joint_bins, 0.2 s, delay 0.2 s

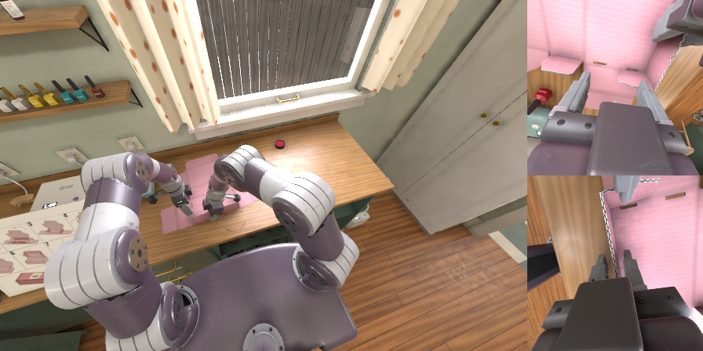R joints -31 36 53 64 43 26 -103, 405 94 33, -4 33 -94, 100 8 -1, 29. L joints -1 28 50 71 0 31 -84, 468 184 74, 0 0 -100, -100 -10 0, 78. Torso joints 807. Base. Camera 12 -21 813, 55 -18 -81, -31 -95 0

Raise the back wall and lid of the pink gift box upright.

128 128 128 128 128 128 128 78 128 128 128 128 128 128 128 211 128 128 128 128
